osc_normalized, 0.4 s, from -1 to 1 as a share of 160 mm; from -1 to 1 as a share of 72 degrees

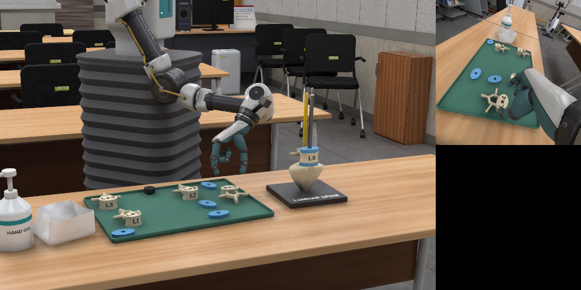R 445 -326 81, 21 -29 -93, -77 -64 2, 38, tips 15 10 125, 15 83 125, 6 43 74, -10 41 66, -21 39 60. Base. Camera 1070 -1768 575, -40 88 -26, 91 42 1

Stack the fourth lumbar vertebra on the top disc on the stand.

[0.003, 0.001, -0.191, 0.000, 0.000, 0.000, 0.20, 0.000, 0.000, 0.000, 0.000, 0.000, 0.000, 0.000, 0.000, 0.000, 0.000, 0.000, 0.000, 0.000, 0.000, 0.000, 0.000, 0.000, 0.000]
